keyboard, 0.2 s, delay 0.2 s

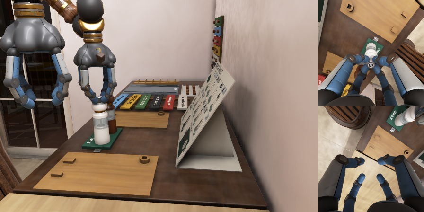R -284 149 564, 0 100 0, 93 0 -35, 60, tips 0 -40 179, 40 0 179, 0 40 179, -40 0 179. L -208 212 789, 0 100 1, -37 1 -93, 21, tips 0 20 179, 20 0 179, 0 -20 179, -20 0 179. Base. Camera 390, 0 30 95, 100 1 0

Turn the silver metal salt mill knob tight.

L> a1 w1 e21 x16 thumb 0 -3 -3 index -4 1 -4 middle 1 5 -4 ring 5 0 -4
